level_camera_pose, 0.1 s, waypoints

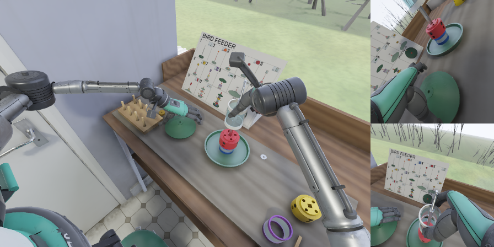R 155 361 386, -34 88 32, 69 0 73, 51, tips 15 11 124, 24 77 125, 6 77 125, -10 43 56, -22 42 51. L -29 564 499, 2 100 5, -100 2 -3, 96, tips 15 36 106, 21 -129 107, 4 -131 108, -13 -130 104, -31 -125 83. Base. Camera 1538, -1 74 67, 100 1 0
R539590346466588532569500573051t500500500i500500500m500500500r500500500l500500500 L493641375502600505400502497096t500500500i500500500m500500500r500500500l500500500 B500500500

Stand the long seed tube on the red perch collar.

R539603346466588532568500573036t501523496i499488498m500489497l501500501 Lt501500501 B500501500
